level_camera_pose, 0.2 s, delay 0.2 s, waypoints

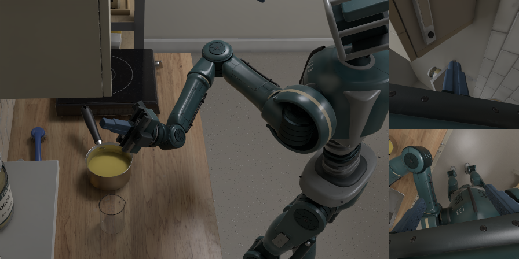R 277 901 1407, 0 100 0, 63 0 78, 110. L -131 1044 1012, -74 -56 -37, -48 83 -29, 0. Camera 1468, 5 72 69, 100 -7 0
R569725602500600500563500578110 L467761503426444463452583471000

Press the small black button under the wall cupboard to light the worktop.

L471759511429432481443571459000
